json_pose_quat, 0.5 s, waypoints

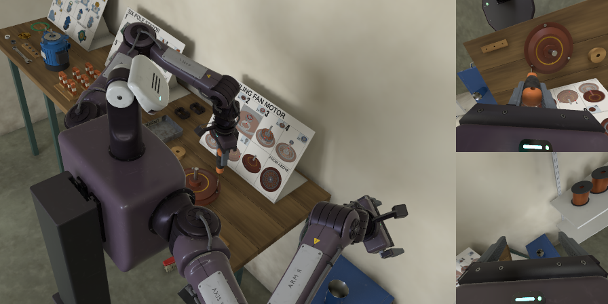R 463 -462 426, 81 -9 -57, -34 -88 -33, 110. L 466 116 207, 2 0 -100, 33 94 1, 31. Base. Camera -334 -700 1266, 53 52 -67, 75 -65 9
{"right": {"position": [0.463, -0.462, 0.426], "rotation": [0.070, -0.855, 0.235, -0.457], "gripper": 0.110}, "left": {"position": [0.466, 0.116, 0.207], "rotation": [0.010, 0.167, 0.986, 0.001], "gripper": 0.031}, "base": [0.000, 0.000, 0.000]}

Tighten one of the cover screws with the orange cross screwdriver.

{"right": {"position": [0.464, -0.461, 0.426], "rotation": [0.070, -0.856, 0.234, -0.456]}, "left": {"position": [0.464, 0.115, 0.204], "rotation": [0.007, 0.445, 0.895, -0.003], "gripper": 0.022}}
